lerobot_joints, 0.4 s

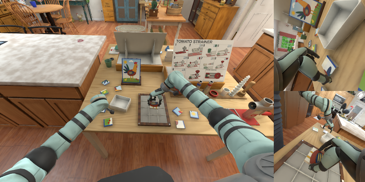R joints 40 39 -26 68 121 -101 -20, 483 -226 87, -31 12 -94, 33 94 1, 32, tips 13 7 104, 13 67 105, 5 37 53. L joints 43 14 -42 71 24 -81 50, 578 100 37, 10 36 -93, -96 29 0, 47, tips 13 1 104, 13 -80 106, 5 -37 62. Torso joints 314. Base. Camera 105 -21 645, 67 -17 -72, -23 -97 1
{"right_j1.pos": 39.8, "right_j2.pos": 39.3, "right_j3.pos": -25.5, "right_j4.pos": 68.1, "right_j5.pos": 120.8, "right_j6.pos": -100.7, "right_j7.pos": -19.9, "right_grip.pos": 40, "right_thumb_x.pos": 12.9, "right_thumb_y.pos": 7.5, "right_thumb_z.pos": 104.4, "right_index_x.pos": 12.7, "right_index_y.pos": 66.9, "right_index_z.pos": 105.1, "right_middle_x.pos": 5.3, "right_middle_y.pos": 37.3, "right_middle_z.pos": 53.3, "left_j1.pos": 43.4, "left_j2.pos": 14.3, "left_j3.pos": -41.8, "left_j4.pos": 71.5, "left_j5.pos": 24.3, "left_j6.pos": -80.7, "left_j7.pos": 49.8, "left_grip.pos": 58, "left_thumb_x.pos": 12.8, "left_thumb_y.pos": 1.1, "left_thumb_z.pos": 104.1, "left_index_x.pos": 12.8, "left_index_y.pos": -79.9, "left_index_z.pos": 105.5, "left_middle_x.pos": 5.0, "left_middle_y.pos": -36.7, "left_middle_z.pos": 62.2, "t1.pos": 314.5, "forward.pos": 0.0, "left.pos": 0.0, "turn_left.pos": 0.0}

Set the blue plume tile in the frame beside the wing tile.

{"right_j1.pos": 41.3, "right_j2.pos": 35.2, "right_j3.pos": -26.2, "right_j4.pos": 57.0, "right_j5.pos": 119.7, "right_j6.pos": -102.2, "right_j7.pos": -29.7, "right_grip.pos": 21, "right_thumb_x.pos": 12.7, "right_thumb_y.pos": 19.1, "right_thumb_z.pos": 103.8, "right_index_x.pos": 13.8, "right_index_y.pos": 55.5, "right_index_z.pos": 103.5, "right_middle_x.pos": 5.2, "right_middle_y.pos": 37.3, "right_middle_z.pos": 53.2, "left_j1.pos": 43.4, "left_j2.pos": 14.3, "left_j3.pos": -41.8, "left_j4.pos": 71.6, "left_j5.pos": 24.4, "left_j6.pos": -80.8, "left_j7.pos": 49.8, "left_grip.pos": 58, "left_thumb_x.pos": 12.7, "left_thumb_y.pos": 1.1, "left_thumb_z.pos": 104.1, "left_index_x.pos": 12.9, "left_index_y.pos": -79.4, "left_index_z.pos": 104.9, "left_middle_x.pos": 5.1, "left_middle_y.pos": -36.7, "left_middle_z.pos": 62.1, "t1.pos": 314.5, "forward.pos": 0.0, "left.pos": 0.0, "turn_left.pos": 0.0}
